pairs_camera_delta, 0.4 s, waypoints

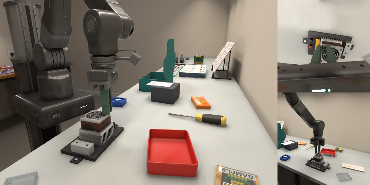R -91 47 517, 1 96 29, -12 29 -95, 14. Camera 1089, -1 -96 -29

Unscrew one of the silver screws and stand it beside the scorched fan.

position x=+0 y=+0 z=+0 rotation rx=+0.3 ry=+19.3 rz=+5.9 grip=-14
